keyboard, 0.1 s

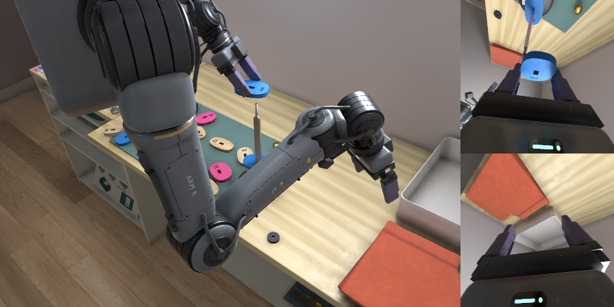R 268 661 648, 32 94 12, -37 0 93, 94. L 11 599 968, 53 82 -22, 40 -1 92, 62. Base. Camera 948, -5 65 75, 100 7 0

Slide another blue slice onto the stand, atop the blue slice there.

L> d3 f1 s11 x9
